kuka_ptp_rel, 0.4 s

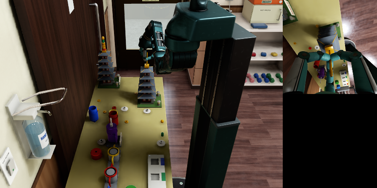R joints 95 49 76 21 -92 151, 72 -568 1041, -1 3 -100, -52 85 3, 1, tips 0 -7 136, 8 5 136, -8 5 136. Torso joints 716. Base. Camera 431 860 1808, -18 -80 -57, -97 23 -1

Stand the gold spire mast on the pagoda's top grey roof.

PTP_REL {A1 0.05, A2 -0.93, A3 -1.12, A4 0.01, A5 1.83, A6 -0.76}
GRIP(0.6)
